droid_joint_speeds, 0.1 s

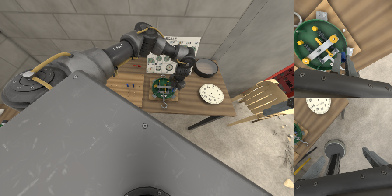R joints -32 146 36 127 -53 28 170, 422 -301 408, 0 0 -100, 0 -100 0, 110. L joints 80 8 -107 73 -69 -5 -43, 547 92 87, 0 0 -100, -32 -95 0, 13. Torso joints 897. Base. Head 34 63. Camera 102 35 724, 37 26 -89, 56 -83 0

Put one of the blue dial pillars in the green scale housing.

[0.01, -0.01, -0.01, 0.00, 0.00, 0.00, -0.01, 0.00, -0.03, -0.03, -0.01, -0.04, 0.02, -0.01, -0.01, 1.00, 0.000, 0.000, 0.000, 0.00, 0.00, 0.00]
